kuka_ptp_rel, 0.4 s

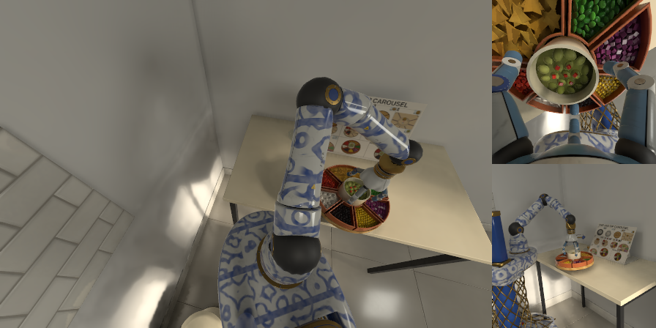R joints 20 52 -69 115 58 60 71, 194 -388 119, -1 2 -100, -99 15 1, 119, tips 0 -87 142, 49 29 147, -50 30 147. Torso joints 581. Base. Camera 9 131 775, 55 -16 -82, -27 -96 0

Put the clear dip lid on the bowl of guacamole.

PTP_REL {A1 0.08, A2 0.12, A3 0.18, A4 0.00, A5 0.16, A6 -0.13, A7 -0.04}
GRIP(134.7)
SET_thumb({thumb_x 0.0, thumb_y -0.7, thumb_z 1.7})
SET_index({index_x 5.4, index_y 2.3, index_z -0.3})
SET_middle({middle_x -4.7, middle_y 1.7, middle_z 0.5})
